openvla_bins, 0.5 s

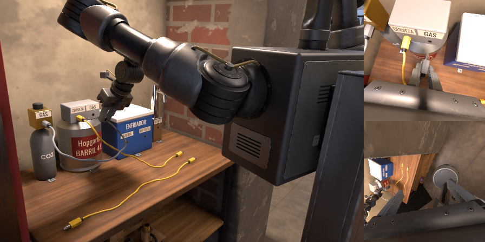R 488 -252 997, -42 84 35, 90 44 3, 110. L -281 -11 1002, -52 72 46, 63 -4 77, 19. Camera 534, 5 -95 -31

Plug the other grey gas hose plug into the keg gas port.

128 128 128 128 128 128 255 109 122 143 129 128 128 1
